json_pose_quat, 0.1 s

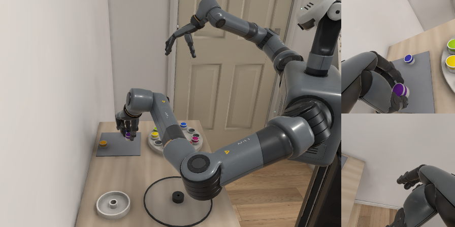R 546 -265 318, 0 0 -100, 100 0 0, 96, tips 17 -13 122, 29 106 123, 6 107 125, -18 107 121. L 639 78 80, 1 0 -100, -79 62 -1, 21, tips 17 -29 123, 25 -67 124, 6 -66 124, -13 -40 60. Base. Camera 233 921 666, 25 -85 -47, -95 -30 4
{"right": {"position": [0.546, -0.265, 0.318], "rotation": [0.000, -0.708, -0.707, 0.000], "gripper": 0.096, "thumb": [0.017, -0.013, 0.122], "index": [0.029, 0.106, 0.123], "middle": [0.006, 0.107, 0.125], "ring": [-0.018, 0.107, 0.121]}, "left": {"position": [0.639, 0.078, 0.080], "rotation": [0.005, -0.438, 0.899, -0.001], "gripper": 0.021, "thumb": [0.017, -0.029, 0.123], "index": [0.025, -0.067, 0.124], "middle": [0.006, -0.066, 0.124], "ring": [-0.013, -0.040, 0.060]}, "base": [0.000, 0.000, 0.000]}

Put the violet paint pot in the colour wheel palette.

{"left": {"position": [0.610, 0.055, 0.115], "rotation": [0.005, -0.434, 0.901, -0.001], "gripper": 0.006, "thumb": [0.018, -0.038, 0.121], "index": [0.025, -0.062, 0.123], "middle": [0.006, -0.062, 0.123], "ring": [-0.013, -0.041, 0.058]}}
